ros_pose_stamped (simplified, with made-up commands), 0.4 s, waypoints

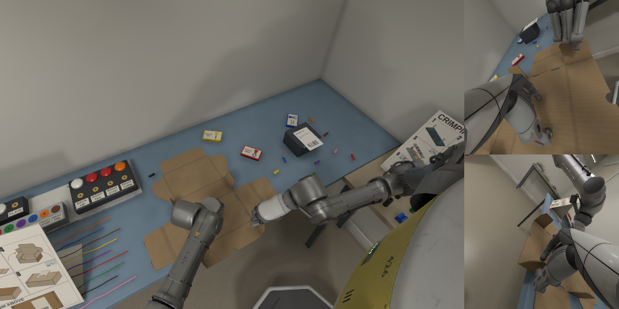R 393 -100 51, 24 1 -97, 44 89 12, 9, tips 17 32 122, 19 68 124, 7 47 80, -11 43 71. L 530 2 18, 0 6 -100, -17 98 6, 42, tips 12 -10 131, 16 -90 132, 6 -47 80, -11 -44 71. Base. Camera 224 261 927, 40 -46 -79, -74 -67 2
right_pose: {position: {x: 0.3929, y: -0.0996, z: 0.0514}, orientation: {x: 0.232, y: 0.965, z: 0.035, w: 0.115}}
right_gripper: {position: 0.0092}
right_thumb: {thumb_x: 0.0166, thumb_y: 0.0318, thumb_z: 0.1218}
right_index: {index_x: 0.0185, index_y: 0.0676, index_z: 0.1237}
right_middle: {middle_x: 0.0067, middle_y: 0.0468, middle_z: 0.0805}
right_ring: {ring_x: -0.0107, ring_y: 0.0432, ring_z: 0.0711}
left_pose: {position: {x: 0.5298, y: 0.0024, z: 0.0180}, orientation: {x: -0.087, y: 0.996, z: 0.028, w: 0.001}}
left_gripper: {position: 0.0423}
left_thumb: {thumb_x: 0.0122, thumb_y: -0.0104, thumb_z: 0.1314}
left_index: {index_x: 0.0163, index_y: -0.0904, index_z: 0.1322}
left_middle: {middle_x: 0.0065, middle_y: -0.0473, middle_z: 0.0799}
left_ring: {ring_x: -0.0110, ring_y: -0.0437, ring_z: 0.0714}
base: {forward: 0.0000, left: 0.0000, turn_left: 0.000}

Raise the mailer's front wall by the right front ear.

right_pose: {position: {x: 0.3945, y: -0.1000, z: 0.0507}, orientation: {x: 0.232, y: 0.965, z: 0.035, w: 0.114}}
right_gripper: {position: 0.0002}
right_thumb: {thumb_x: 0.0175, thumb_y: 0.0382, thumb_z: 0.1219}
right_index: {index_x: 0.0192, index_y: 0.0600, index_z: 0.1238}
right_middle: {middle_x: 0.0066, middle_y: 0.0462, middle_z: 0.0802}
right_ring: {ring_x: -0.0115, ring_y: 0.0432, ring_z: 0.0712}
left_pose: {position: {x: 0.5290, y: 0.0059, z: 0.0012}, orientation: {x: -0.091, y: 0.994, z: 0.055, w: -0.004}}
left_gripper: {position: 0.0524}
left_thumb: {thumb_x: 0.0123, thumb_y: -0.0103, thumb_z: 0.1314}
left_index: {index_x: 0.0143, index_y: -0.1104, index_z: 0.1321}
left_middle: {middle_x: 0.0065, middle_y: -0.0465, middle_z: 0.0800}
left_ring: {ring_x: -0.0110, ring_y: -0.0437, ring_z: 0.0719}
base: {forward: 0.0001, left: 0.0000, turn_left: 0.000}
